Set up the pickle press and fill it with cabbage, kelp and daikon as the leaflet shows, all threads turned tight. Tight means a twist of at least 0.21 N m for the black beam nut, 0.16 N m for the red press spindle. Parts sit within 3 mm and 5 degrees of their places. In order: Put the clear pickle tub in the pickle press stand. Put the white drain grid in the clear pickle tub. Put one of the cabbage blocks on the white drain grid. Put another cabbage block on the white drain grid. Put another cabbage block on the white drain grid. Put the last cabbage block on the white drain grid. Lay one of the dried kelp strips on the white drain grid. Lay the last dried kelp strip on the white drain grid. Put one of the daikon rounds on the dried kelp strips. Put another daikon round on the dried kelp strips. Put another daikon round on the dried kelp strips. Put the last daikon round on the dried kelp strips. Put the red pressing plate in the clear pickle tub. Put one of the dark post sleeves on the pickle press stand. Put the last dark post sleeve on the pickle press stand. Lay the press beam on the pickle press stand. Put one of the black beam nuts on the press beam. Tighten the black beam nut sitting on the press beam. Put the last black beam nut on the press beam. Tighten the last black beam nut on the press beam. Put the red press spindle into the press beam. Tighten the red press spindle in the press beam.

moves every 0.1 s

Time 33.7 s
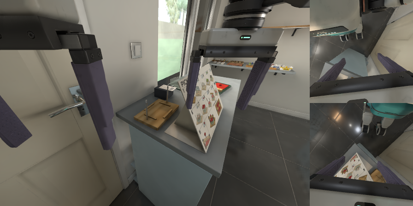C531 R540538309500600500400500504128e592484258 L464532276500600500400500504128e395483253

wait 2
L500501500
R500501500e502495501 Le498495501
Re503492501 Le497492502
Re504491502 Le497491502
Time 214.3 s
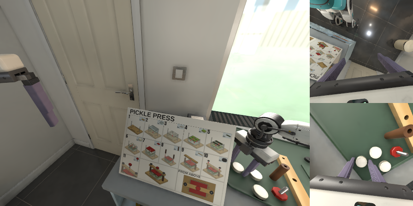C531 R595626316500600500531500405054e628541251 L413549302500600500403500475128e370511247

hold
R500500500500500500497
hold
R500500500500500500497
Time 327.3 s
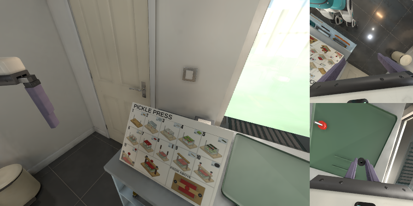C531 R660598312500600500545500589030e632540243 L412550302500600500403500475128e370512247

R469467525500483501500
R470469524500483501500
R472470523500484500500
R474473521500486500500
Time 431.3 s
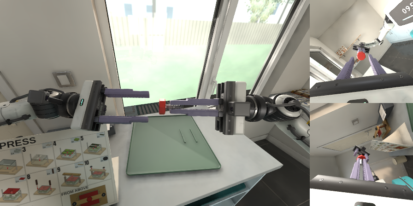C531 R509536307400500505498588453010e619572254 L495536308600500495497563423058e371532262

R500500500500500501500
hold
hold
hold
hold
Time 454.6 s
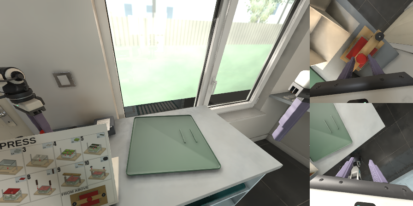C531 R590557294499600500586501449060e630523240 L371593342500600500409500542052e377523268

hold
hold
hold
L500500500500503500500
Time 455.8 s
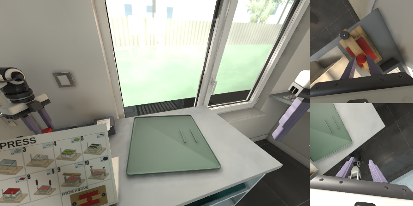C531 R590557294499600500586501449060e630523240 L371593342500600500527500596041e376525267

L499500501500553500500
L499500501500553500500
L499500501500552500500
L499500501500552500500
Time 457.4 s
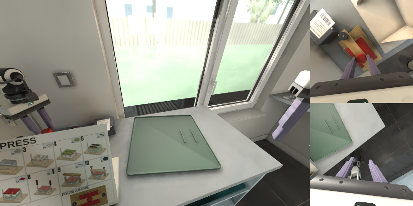C531 R590557294499600500586501449060e630523240 L371594342500600500469500405041e375528267

L501500501500553500500
L500500500500553500500
L500500500500552500500e501497502
L500500500500548500500
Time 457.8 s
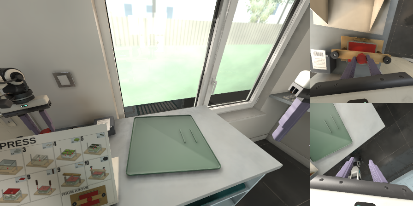C531 R590557294499600500586501449060e630523240 L371594342500600500411500455041e375529267

L500500500500530500500
L500500500500511500500
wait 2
L500500500500500500511
hold
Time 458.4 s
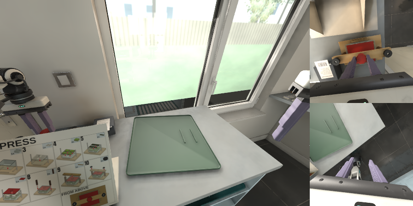C531 R590557294499600500586501449060e630523240 L371594342500600500404500472041e375529267

hold
hold
hold
hold
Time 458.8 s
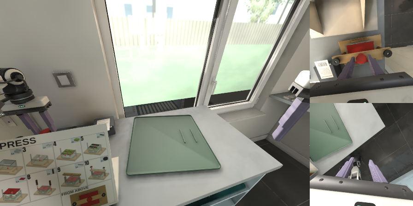C531 R590557294499600500586501449060e630523240 L371594342500600500404500472052e375529267

L500500500500496500500
L500500500500477500500
L500500500500456500500
L500500500500447500500
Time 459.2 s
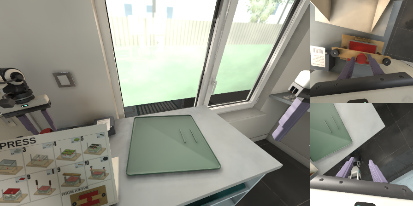C531 R590557294499600500586501449060e630523240 L371594342500600500426500433052e375529267

L500500500500445500500
L500500500500445500500
L500500500500445500500e500498500
L500500500500445500500
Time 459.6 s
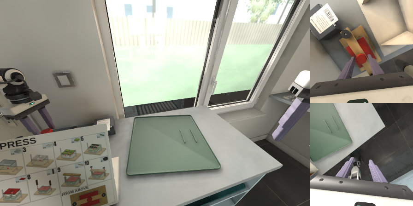C531 R590557294499600500586501449060e630523240 L371594342500600500500500400052e375529267

L500500500500445500500
L500500500500445500500e501497500
L500500500500445500500
L500499500500445500500
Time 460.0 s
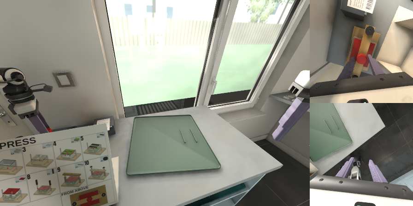C531 R590557294499600500586501449060e630523240 L371594342500600500574500433052e375527267

L500500500500445500500
L500501500500445500500
L500500500500445500500e500497498
L500500500500445500500
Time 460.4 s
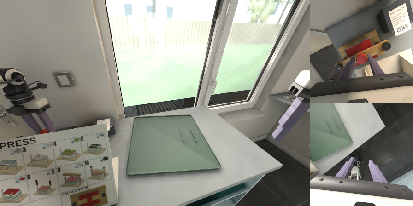C531 R590557294499600500586501449060e630523240 L371594342500600500599500511052e376527267

L500500500500445500500
L500500500500445500500
L500500500500445500500e501496499
L500500500500445501500
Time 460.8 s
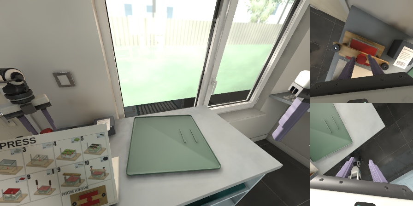C531 R590557294499600500586501449060e630523240 L371594342500600500559500581052e376526267

L500499500500445501500
L500500500500445500500
L500500500500445500500
L500500500500445500500
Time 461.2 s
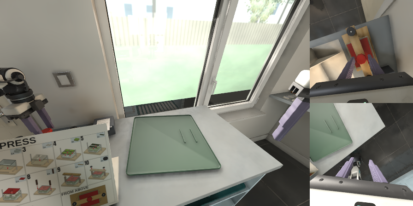C531 R590557294499600500586501449060e630523240 L371594342500600500479500598052e376525267

L500500500500445500500e501496500
L500500500500445500500
L500500500500449500500
L500500500500465500500
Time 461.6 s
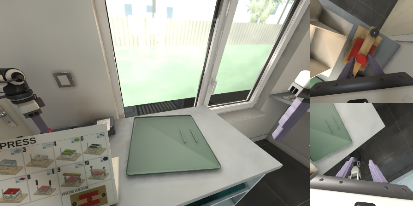C531 R590557294499600500586501449060e630523240 L371594342500600500417500555052e376524267

L500500500500483500500
L500500500500494500500
hold
hold
L500500500500501500478
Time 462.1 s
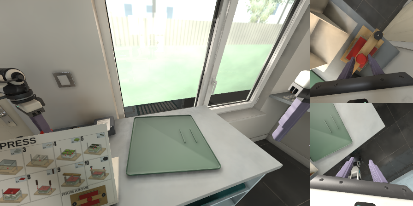C531 R590557294499600500586501449060e630523240 L371594342500600500412500547052e376524267

hold
L500500500500500500500
hold
hold
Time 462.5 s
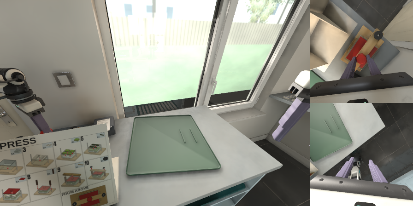C531 R590557294499600500586501449060e630523240 L371594342500600500412500548041e376524267

hold
L500500500500504500500
L500500500500523500500
L500500500500544500500
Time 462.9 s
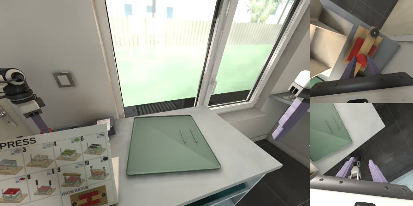C531 R590557294499600500586501449060e630523240 L371594342500600500426500567041e376525267

L499500500500553500500
L499500500500554500500e500499500
L499500500500555500500
L499500501500555500500
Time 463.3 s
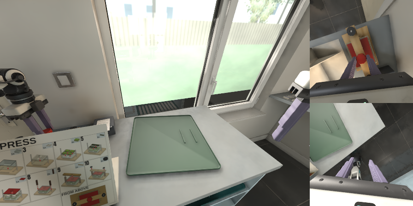C531 R590557294499600500586501449060e630523240 L371594342500600500500500600041e376525267

L499500501500555500500
L499500501500555500500
L499500501500555500500
L499500501500555500500
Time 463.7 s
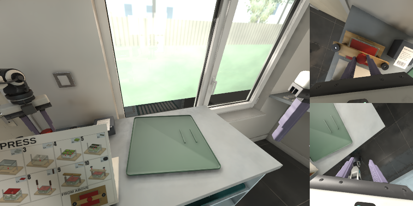C531 R590557294499600500586501449060e630523240 L371594342500600500574500567041e375527267

L499500501500555500500e501498500
L500500501500555500500
L500500501500555500500
L500500501500555500500
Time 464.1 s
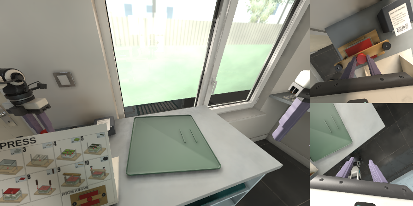C531 R590557294499600500586501449060e630523240 L371594342500600500600500490041e375527267

L500500501500555500500
L500500501500555500500
L500500501500555500500
L500500501500555500500
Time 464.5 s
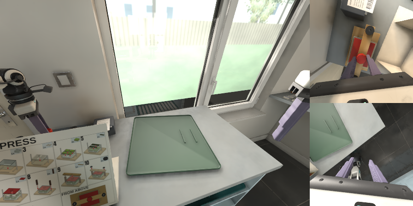C531 R590557294499600500586501449060e630523240 L371594342500600500560500420041e375528267

L500500501500555500500e501498501
L500500501500555500500
L501500501500555500500
L501500501500552500500
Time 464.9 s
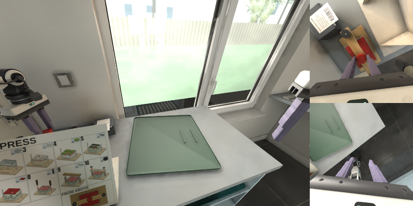C531 R590557294499600500586501449060e630523240 L371594342500600500481500402041e375528267

L501500501500535500500
L500500500500517500500
L500500500500507500500
hold
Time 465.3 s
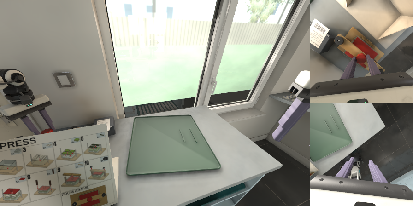C531 R590557294499600500586501449060e630523240 L371595342500600500458500409041e375529267

hold
L501500501500501500514
hold
hold
L500500500
